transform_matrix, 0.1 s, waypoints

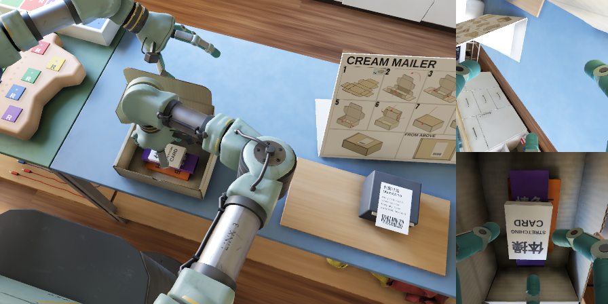R 476 -15 84, 0 0 -100, -87 49 0, 73, tips 0 -49 147, 29 18 146, -44 27 147. L 659 -56 244, 10 -75 -66, -78 35 -52, 127, tips 0 72 146, 62 -36 147, -62 -36 147. Base. Camera 166 -278 921, 39 11 -92, 29 -96 1
right matrix: -0.493 -0.870 0.002 0.476 -0.870 0.493 0.005 -0.015 -0.005 0.001 -1.000 0.084; gripper: 0.073; thumb: 0.000 -0.049 0.147; index: 0.029 0.018 0.146; middle: -0.044 0.027 0.147
left matrix: -0.615 -0.783 0.098 0.659 -0.564 0.349 -0.749 -0.056 0.552 -0.515 -0.656 0.244; gripper: 0.127; thumb: 0.000 0.072 0.146; index: 0.062 -0.036 0.147; middle: -0.062 -0.036 0.147
base: 0.000 0.000 0.000

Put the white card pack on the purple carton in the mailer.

right matrix: -0.492 -0.871 0.001 0.459 -0.871 0.492 0.002 -0.019 -0.002 0.001 -1.000 0.113; gripper: 0.071; index: 0.028 0.016 0.145; middle: -0.042 0.025 0.147
left matrix: -0.621 -0.778 0.095 0.659 -0.562 0.357 -0.746 -0.057 0.547 -0.516 -0.659 0.244; gripper: 0.128; thumb: 0.000 0.072 0.147
base: 0.000 0.000 -0.001
